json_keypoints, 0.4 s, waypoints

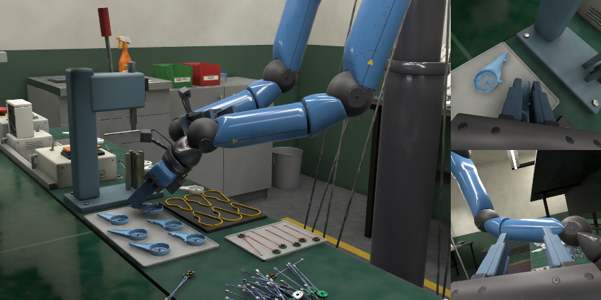R 402 -5 215, -24 90 35, 96 28 -5, 52. L 612 47 37, 61 -37 -70, -51 -86 1, 16. Base. Camera 740 1178 426, -28 -93 -24, -96 28 1
{"right": {"points": [430.6, -113.2, 172.7, 366.9, -14.6, 216.7, 436.4, 5.4, 212.9]}, "left": {"points": [539.5, 91.5, 121.3, 603.1, 31.3, 37.2, 621.7, 62.4, 36.8]}, "base": [0.0, 0.0, 0.000]}

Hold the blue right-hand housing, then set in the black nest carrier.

{"right": {"points": [460.5, -88.3, 160.0, 404.9, 9.1, 215.8, 468.7, 32.8, 191.1]}, "left": {"points": [501.5, 138.2, 161.9, 558.6, 52.0, 98.9, 575.8, 75.3, 89.9]}, "base": [0.2, 0.1, 0.000]}
